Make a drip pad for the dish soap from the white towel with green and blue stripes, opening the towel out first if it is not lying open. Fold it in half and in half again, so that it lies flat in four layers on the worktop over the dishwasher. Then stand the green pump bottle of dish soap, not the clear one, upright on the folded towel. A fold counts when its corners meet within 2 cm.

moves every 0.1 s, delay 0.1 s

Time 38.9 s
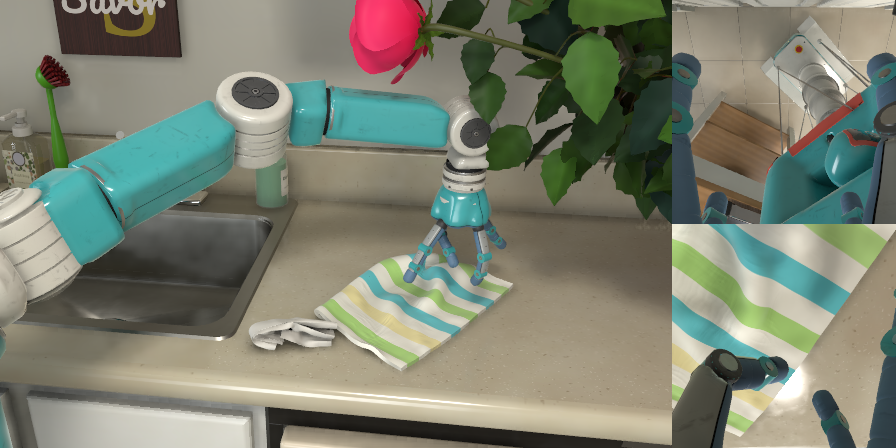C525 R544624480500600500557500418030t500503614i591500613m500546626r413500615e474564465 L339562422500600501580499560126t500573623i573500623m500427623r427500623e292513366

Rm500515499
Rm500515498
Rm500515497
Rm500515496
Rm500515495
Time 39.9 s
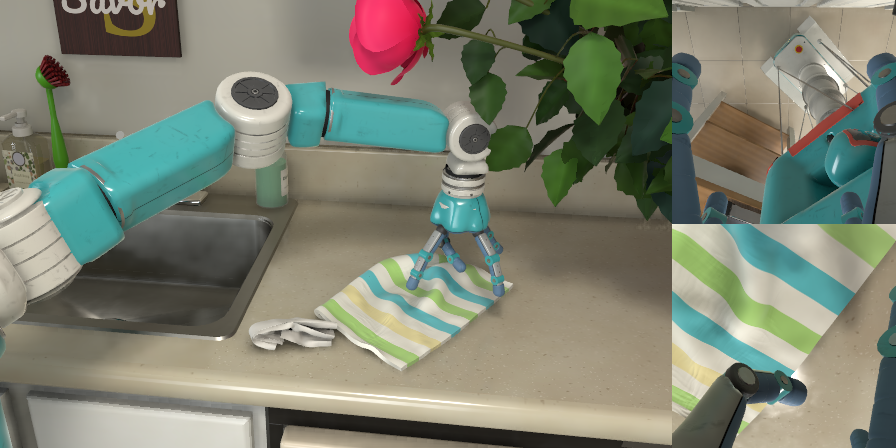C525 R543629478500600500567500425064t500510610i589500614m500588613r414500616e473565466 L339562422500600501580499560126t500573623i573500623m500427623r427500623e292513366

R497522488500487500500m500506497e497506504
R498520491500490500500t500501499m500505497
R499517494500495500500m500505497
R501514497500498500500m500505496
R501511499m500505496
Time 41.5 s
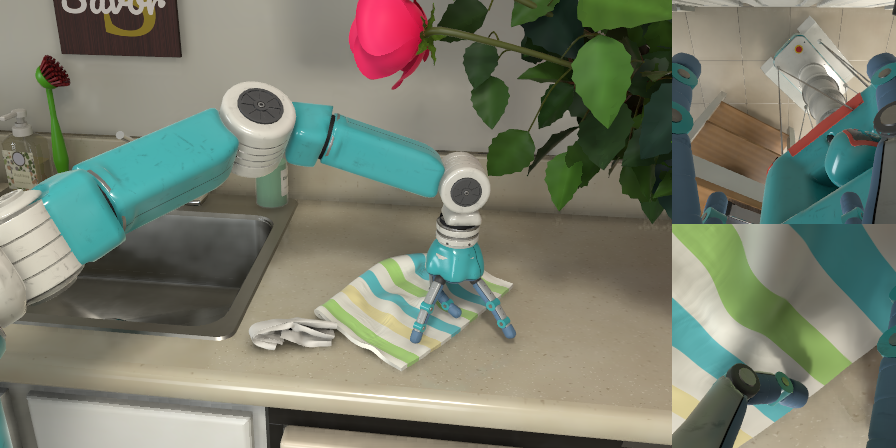C525 R543642474500600500575500434073t500511609i589500614m500598607r414500616e474568466 L339562422500600501580499560126t500573623i573500623m500427623r427500623e292513366

R500504500
R500504500500501499500
R500498500501500500500
R500497500
hold
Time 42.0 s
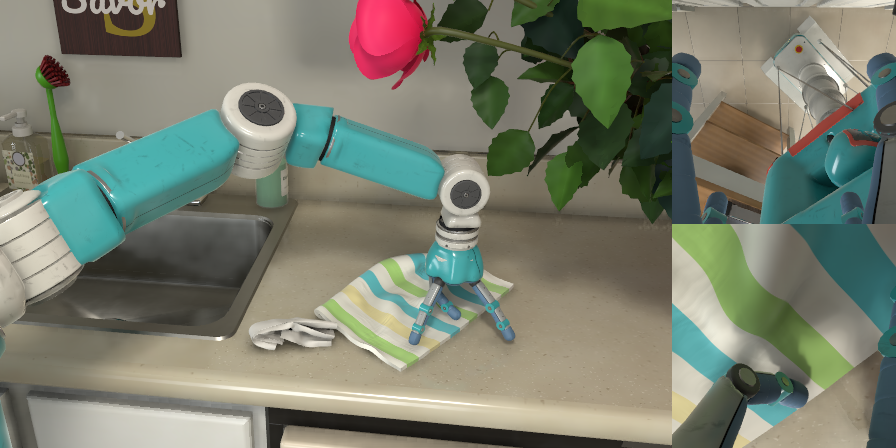C525 R543643474499600500575501434073t500511609i590500614m500598607r412500615e474568466 L339562422500600501580499560126t500573623i573500623m500427623r427500623e292513366

R501500499500500499500
hold
R500499500
R500500501
R500501502500501500500
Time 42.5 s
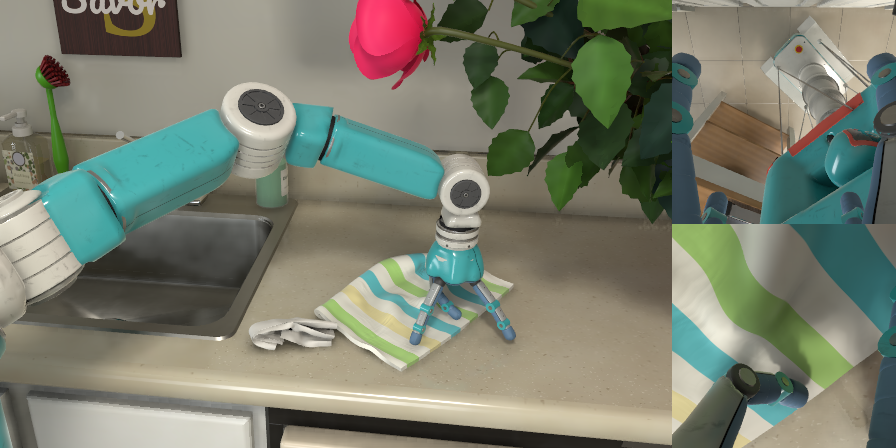C525 R543643474500600500575500434073t500511609i590500614m500598607r412500615e474568466 L339562422500600501580499560126t500573623i573500623m500427623r427500623e292513366

R500501504
R500501506
R499501510500499500500
R498501513500497500500
R498501517500495500500
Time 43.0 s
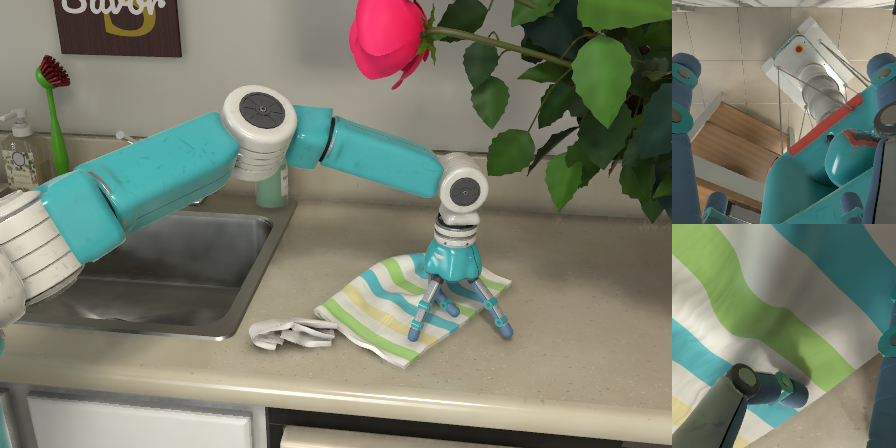C525 R542643479500600499576500436073t500511609i590500614m500598607r412500614e474570466 L339562422500600501580499560126t500573623i573500623m500427623r427500623e292513366

R498501522500494500500
R497501525500494500500
R497502525501494500500
R495502526501494500500
R494501525500494500500
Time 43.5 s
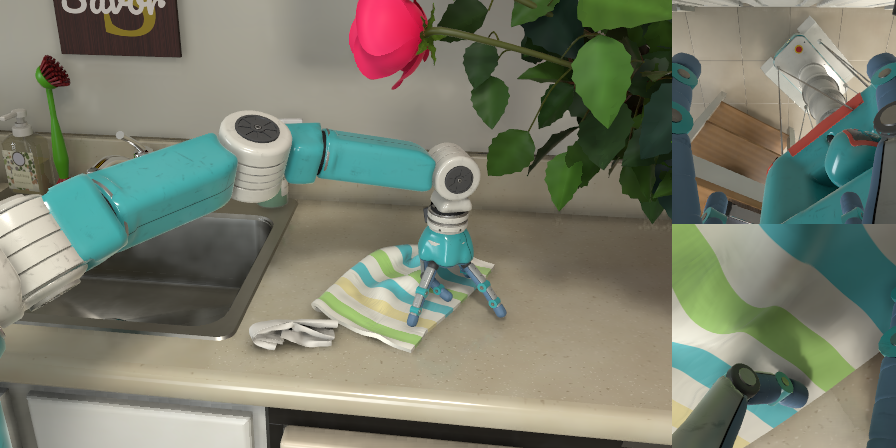C525 R540644492500600498583499444073t500511609i590500614m500598607r411500614e473579469 L339562422500600501580499560126t500573623i573500623m500427623r427500623e292513366

R492502525500493500500
R489502524501491500500
R486502524501489500500
R485502523500488500500
R484502521500488500500
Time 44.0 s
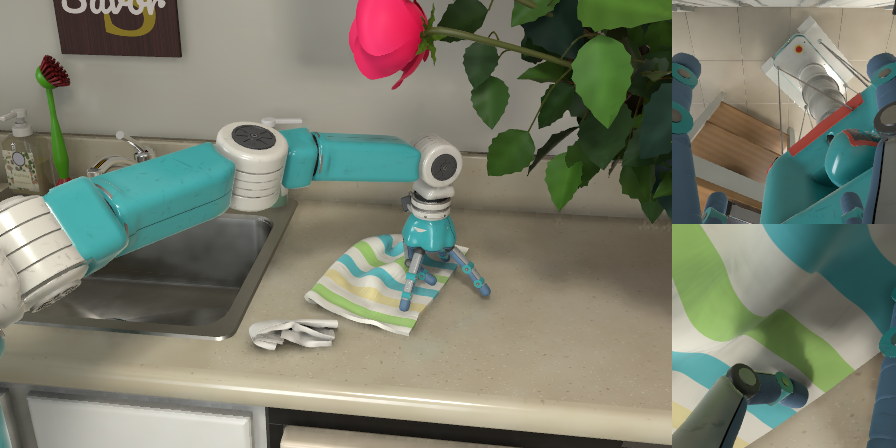C525 R534644503500600498592499460073t500511609i590500613m500598607r411500614e471582471 L339562422500600501580499560126t500573623i573500623m500427623r427500623e292513366

R482503520501488501500
R481502520501488500500
R481502520500488500500
R485503516500490500500
hold
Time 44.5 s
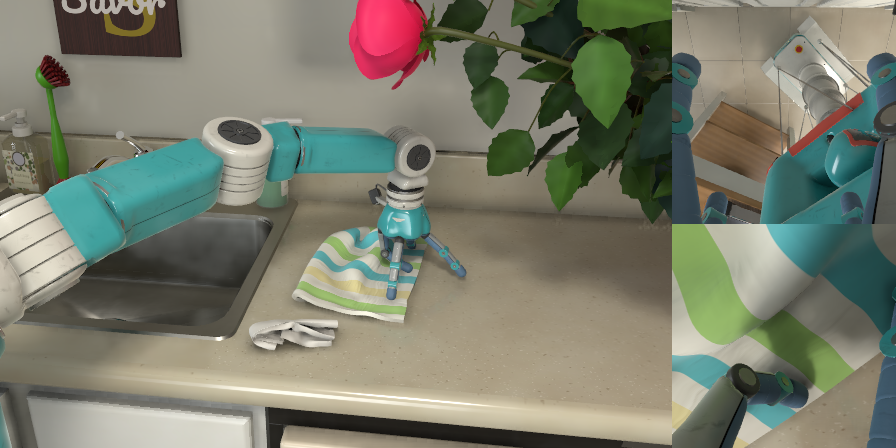C525 R526644512501600498598499478073t500511609i591500613m500598607r410500613e465581475 L339562422500600501580499560126t500573623i573500623m500427623r427500623e292513366

hold
hold
hold
R493502503500499501500
R482503505500497501500
R474503506500496501500
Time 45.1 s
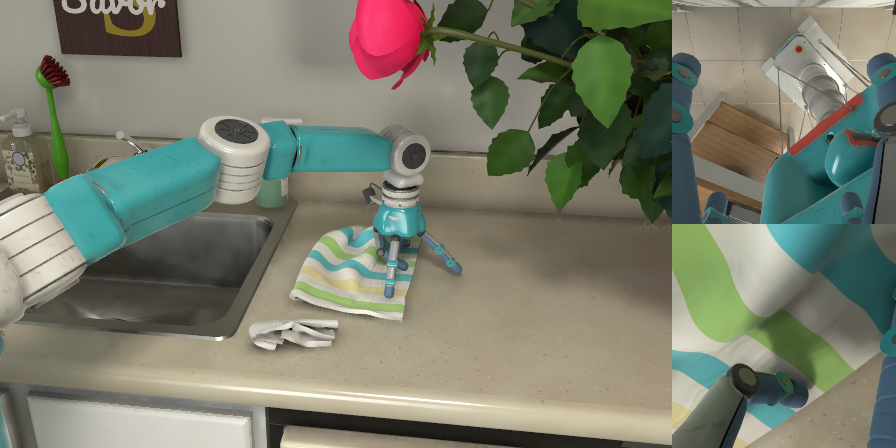C525 R523644513500600498598500480073t500511609i591500613m500598607r410500613e462580477 L339562422500600501580499560126t500573623i573500623m500427623r427500623e292513366

R471502506500496501500
R472502505500496500500
R472503505500496500500
R471502505
R471502505500499501500
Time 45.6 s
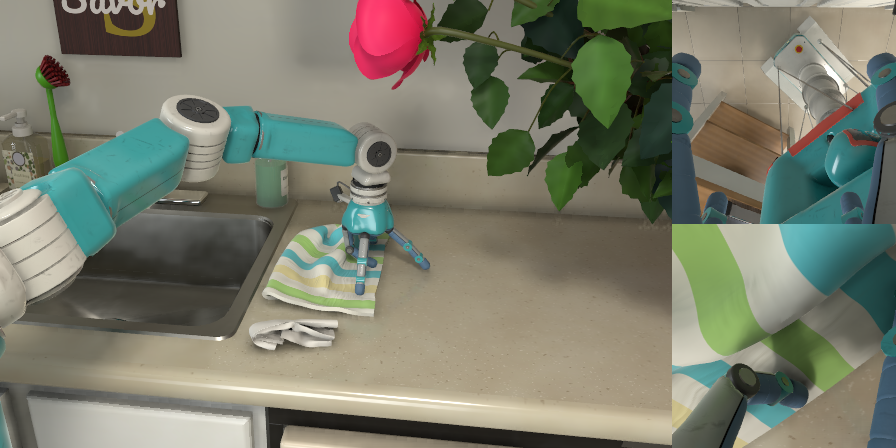C525 R510644515500600498599500486073t500511609i592500613m500598607r411500614e446574483 L339562422500600501580499560126t500573623i573500623m500427623r427500623e292513366

R472502505
R472502504
R472502504
R472502504
R471502503
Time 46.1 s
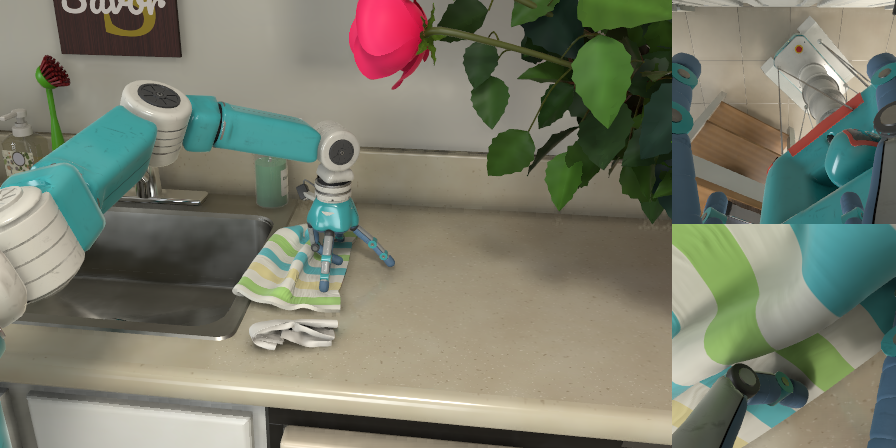C525 R496643517500600498599500487073t500511609i592500613m500598607r411500614e433571486 L339562422500600501580499560126t500573623i573500623m500427623r427500623e292513366

R471502503
R472502504
R472502504
R472502504
R472502503
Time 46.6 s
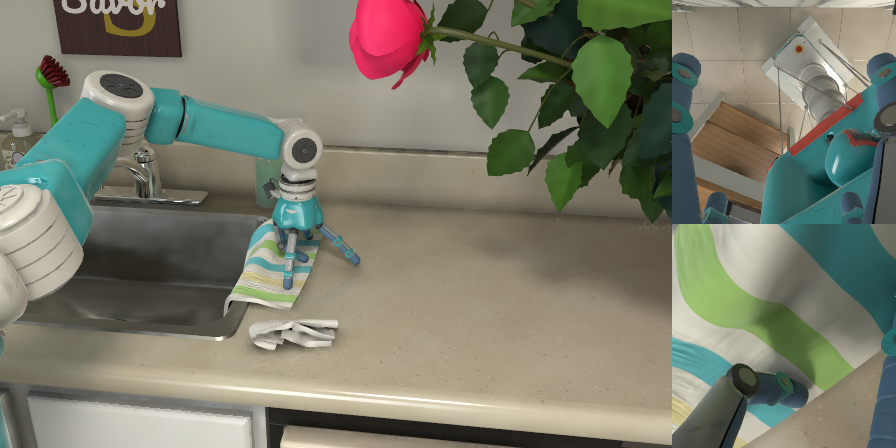C525 R480643519500600499599500487073t500511609i592500613m500598607r411500614e420568487 L339562422500600501580499560126t500573623i573500623m500427623r427500623e292513366

R478502503
R489502501
hold
hold
hold
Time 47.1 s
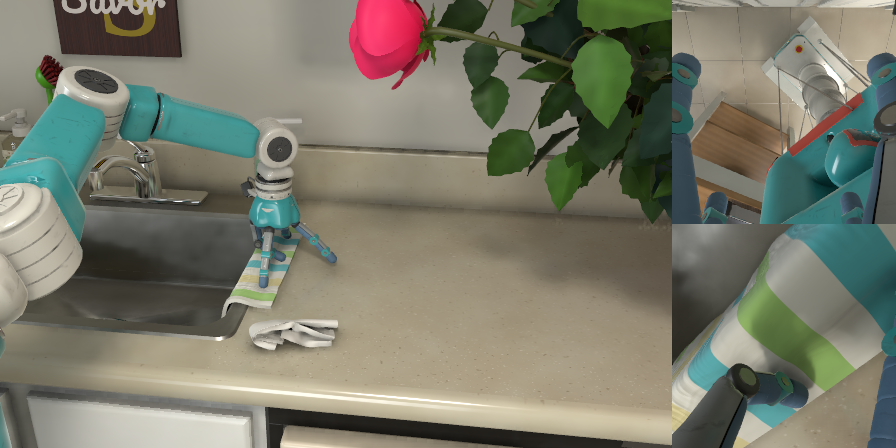C525 R474643520500600499599500487073t500511609i592500612m500598606r411500614e415567486 L339562422500600501580499560126t500573623i573500623m500427623r427500623e292513366

hold
hold
hold
hold
hold
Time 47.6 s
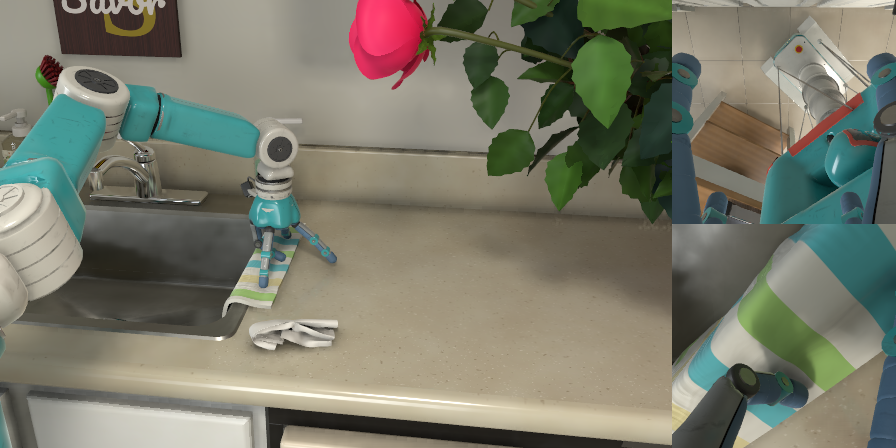C525 R474643520500600498599500487073t500511609i592500612m500598606r411500614e415567486 L339562422500600501580499560126t500573623i573500623m500427623r427500623e292513366

hold
hold
hold
hold
hold
R508502499500500500500
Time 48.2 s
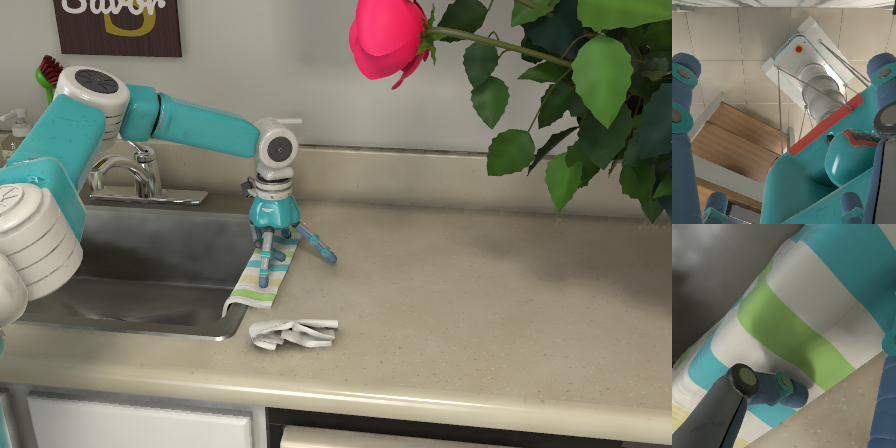C525 R474643520500600498599500487073t500511609i592500612m500598606r411500614e415567486 L339562422500600501580499560126t500573623i573500623m500427623r427500623e292513366

R520502497
R530502495500500499500
R533502495
R532502495500500498500
R532502495
